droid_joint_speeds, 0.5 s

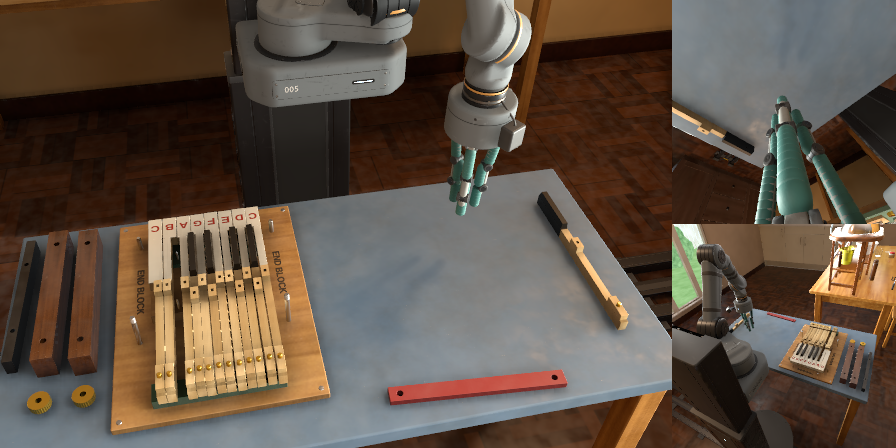R joints -70 55 26 123 -12 37 7, 407 220 100, -1 -2 -100, 0 -100 2, 23. Torso joints 718. Base. Camera 1219 -150 840, -72 14 -67, 19 98 0

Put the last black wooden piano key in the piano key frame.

[-0.15, -0.44, 0.26, -0.53, -0.05, 0.31, 0.45, 0.82, 0.000, 0.000, 0.000, 0.000]
